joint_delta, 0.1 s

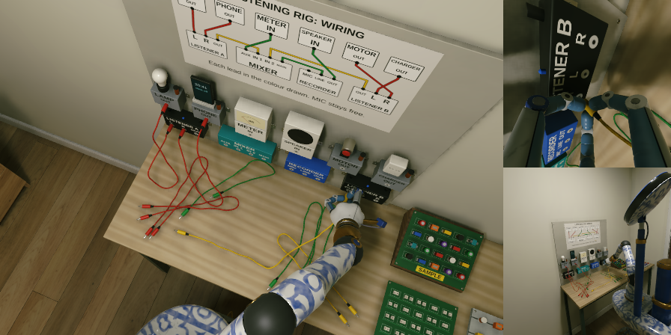R joints 34 34 5 99 84 27 89, 668 -220 108, 78 10 -62, -62 26 -74, 9, tips 0 -11 131, 11 5 132, -12 7 131. Torso joints 461. Base. Camera 199 -93 1282, 35 13 -93, 38 -92 1

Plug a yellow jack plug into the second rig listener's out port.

R499501499496498500503491t500501500i485499490m515495488 B500500500
